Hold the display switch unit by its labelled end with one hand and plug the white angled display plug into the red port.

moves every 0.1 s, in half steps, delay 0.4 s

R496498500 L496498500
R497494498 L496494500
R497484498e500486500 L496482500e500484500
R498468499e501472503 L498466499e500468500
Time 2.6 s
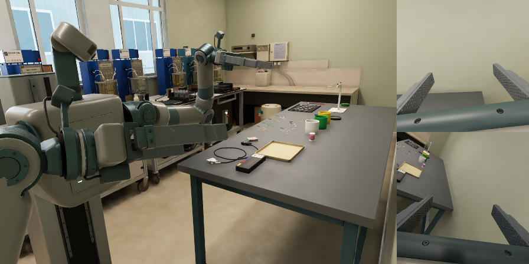C516 R498536362584513553553458426128e410604309 L559511499578519441441491420128e500570582

R497452501e501454503 L498450499e500452500
R497440501e503442499 L496438500e500440500
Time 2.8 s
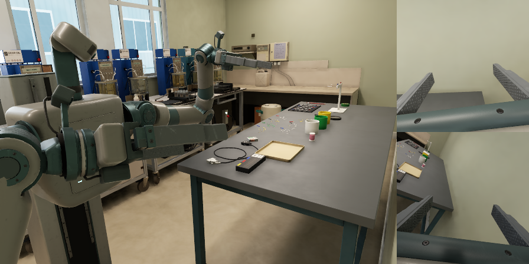C516 R498536362584513553553458426128e410604309 L559511499578519441441491420128e500570582

R496432500e505436496 L496430500e501432503
R497436498e504440498 L496434500e501436503
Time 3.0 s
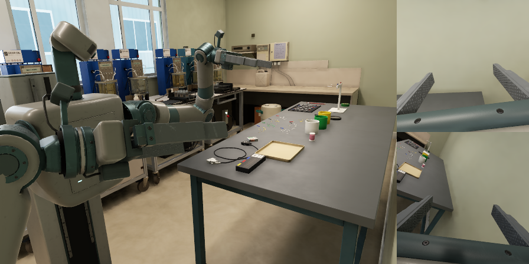C516 R498534362584513553553458426128e410603309 L559509499578519441441491420128e500570582

R497442498e503446499 L497442501e500444500
R497446501e502448501 L497446501e500448500
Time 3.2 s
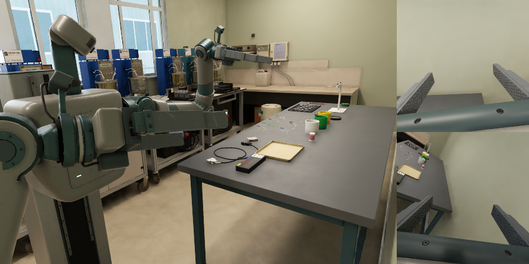C516 R498530362584513553553458426128e410599309 L559505499578519441441491420128e500566582

R497448501e499450502 L496448500e500450500
R497446501e499448502 L497444498e500446500
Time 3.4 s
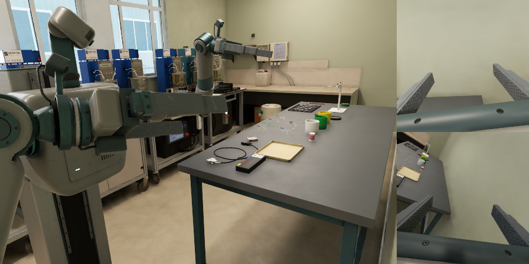C516 R498524362584513553553458426128e410594309 L559499499578519441441491420128e500560582

R496444500e499448502 L497444498e500446500
R496444500e499448502 L497444498e500446500
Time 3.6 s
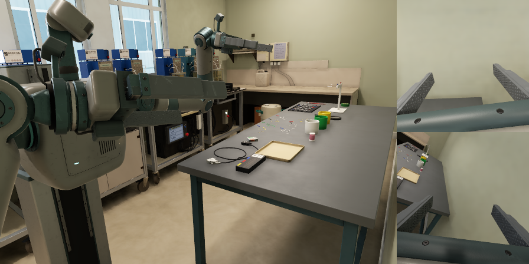C516 R498518362584513553553458426128e411586309 L559493499578519441441491420128e500552582

R497454498e495456504 L496452500e498456499
R497468498e495470504 L496468500e498470499
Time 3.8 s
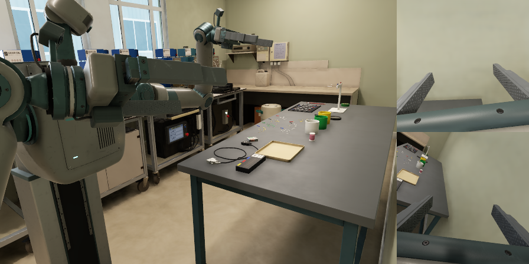C516 R498513362584513553553458426128e411582309 L559488499578519441441491420128e500548582

hold
hold
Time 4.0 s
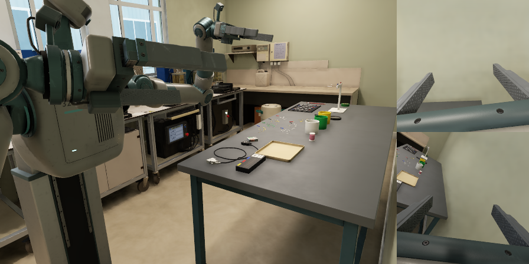C516 R498508362584513553553458426128e411577309 L559483499578519441441491420128e500543582

hold
L502510501501496503467
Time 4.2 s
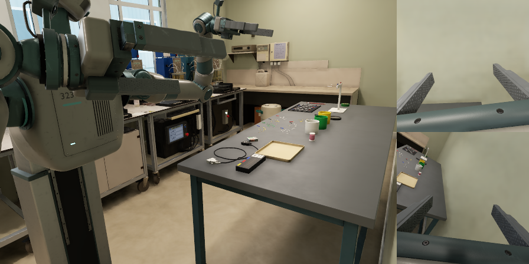C516 R498506362584513553553458426128e410575309 L559481499578519441441491420128e500541582

L507528504499490509500
L513554509499482516500
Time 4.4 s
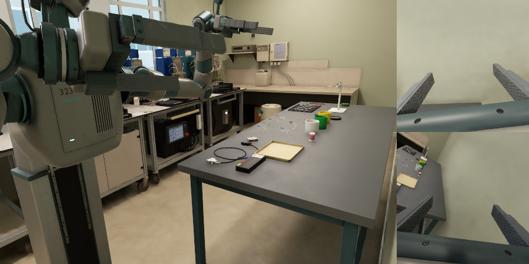C516 R498505362584513553553458426128e410573309 L559480499578519441441491420128e500539582

R497498501 L521576511498474522500
L526592515497468527500
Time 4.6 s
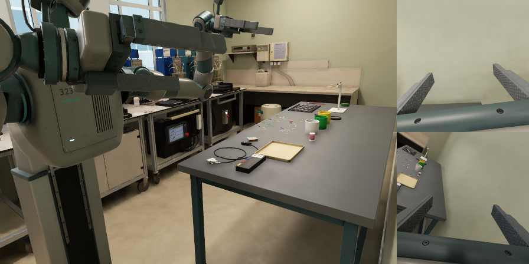C516 R498505362584513553553458426128e410573309 L559480499578519441442491419126e500539582

L526602515498466529500
L525604516499466531500
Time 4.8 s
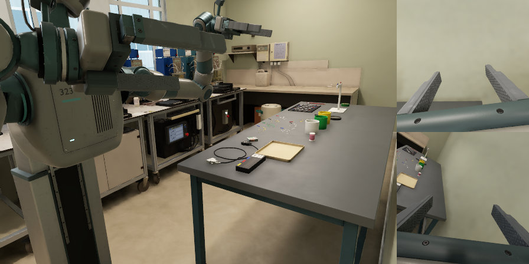C516 R498505362584513553553458426128e410573309 L560485499580522445446488417095e499541582

L522606517499466531500
L520606517499466531500
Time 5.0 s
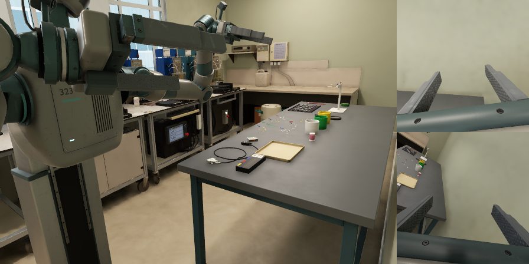C516 R498505362584513553553458426128e410573309 L563493500583528452455484412095e499542582

L518606516498464529500
L515604517498464529500
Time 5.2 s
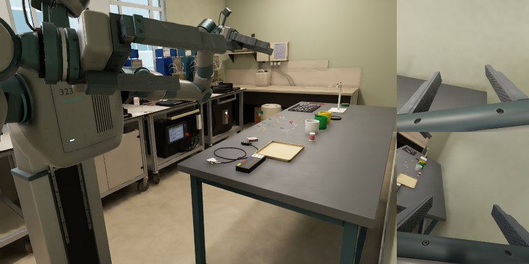C516 R498505362584513553553458426128e410573309 L565500502584534458463480409095e499542582

L514604516498466529500
L509604515499466531500
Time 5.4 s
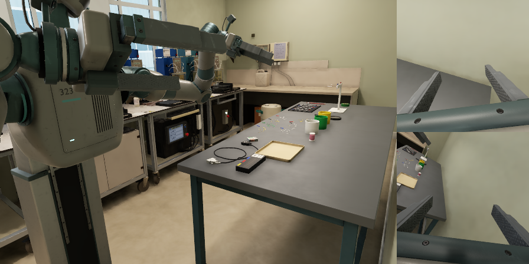C516 R498505362584513553553458426128e410573309 L568512503584544469478476405095e498542582

L506604516499466531500
L500604514499466531500
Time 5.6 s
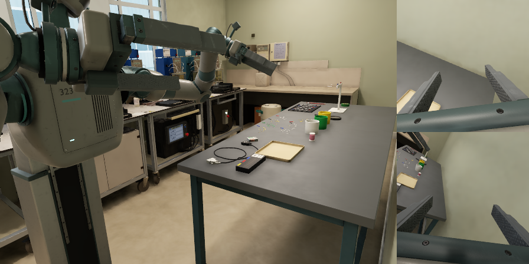C516 R498505362584513553553458426128e410573309 L570521505583551478490474404095e498541583

L496606514498466529500
L491604513498466529500
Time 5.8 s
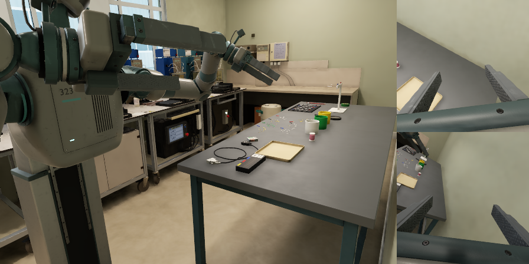C516 R498505362584513553553458426128e410573309 L571529506581556484500473404095e498540583

L488604511497466531500
L481602511498466532500
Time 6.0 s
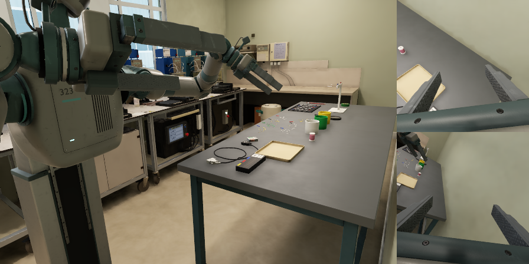C516 R498505362584513553553458426128e410573309 L572538507577564492512474404095e499537583

L474602512498466532500
L462602511498466529500
